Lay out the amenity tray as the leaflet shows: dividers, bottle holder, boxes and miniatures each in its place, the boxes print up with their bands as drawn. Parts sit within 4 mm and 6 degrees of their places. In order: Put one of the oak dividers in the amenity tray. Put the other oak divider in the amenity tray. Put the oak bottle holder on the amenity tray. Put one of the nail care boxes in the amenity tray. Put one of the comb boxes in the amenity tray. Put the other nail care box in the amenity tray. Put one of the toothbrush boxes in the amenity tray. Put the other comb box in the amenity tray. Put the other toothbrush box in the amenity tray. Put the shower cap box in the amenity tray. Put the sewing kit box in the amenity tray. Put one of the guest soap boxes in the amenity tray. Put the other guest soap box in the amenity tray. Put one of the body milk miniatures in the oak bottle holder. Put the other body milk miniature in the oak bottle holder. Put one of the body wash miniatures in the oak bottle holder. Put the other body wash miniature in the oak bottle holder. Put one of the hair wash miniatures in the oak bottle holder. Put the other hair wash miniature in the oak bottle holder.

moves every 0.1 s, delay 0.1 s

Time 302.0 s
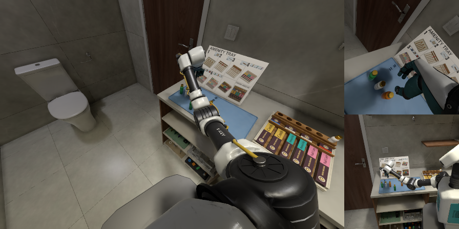C549 R539606421501600500539500592028t515525625i524569626m506568625r490540566l478539559e539593326 E468547

hold
hold
hold
hold
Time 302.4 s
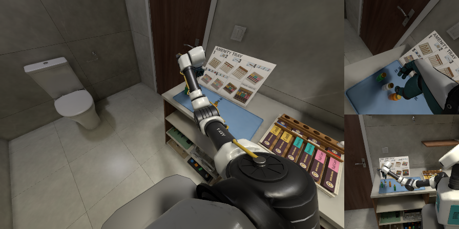C549 R539606421500600500539500592028t515525625i524569626m506568625r490540566l478539559e538593326 E468547

hold
hold
hold
hold
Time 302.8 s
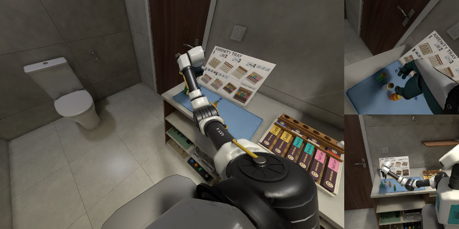C549 R538606421500600500539500592028t515525625i524569626m506568625r490540566l478539559e538593326 E468547

Rm500501501
R500499497i500501500
R500501495m500501500
R500511495
